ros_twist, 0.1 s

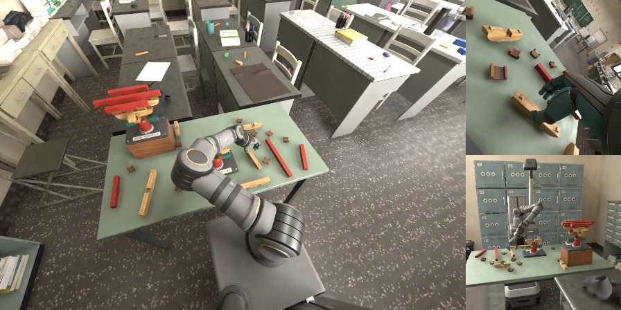R 487 -108 64, 0 0 -100, 18 -98 0, 36, tips 13 15 104, 18 64 105, 4 63 105. Base. Head -17 55. Camera 9 138 765, 55 -17 -82, -30 -96 0

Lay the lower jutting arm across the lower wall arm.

twist: {linear: {x: 0.011, y: -0.003, z: -0.064}, angular: {x: 0.00, y: 0.00, z: 0.00}}
gripper: {position: 0.037}
thumb: {thumb_x: 0.000, thumb_y: 0.000, thumb_z: 0.000}
index: {index_x: 0.000, index_y: 0.000, index_z: 0.000}
middle: {middle_x: 0.000, middle_y: 0.000, middle_z: 0.000}
cmd_vel: {linear: {x: 0.000, y: 0.000}, angular: {z: 0.00}}
head: {pan: 0.00, tilt: 0.00}
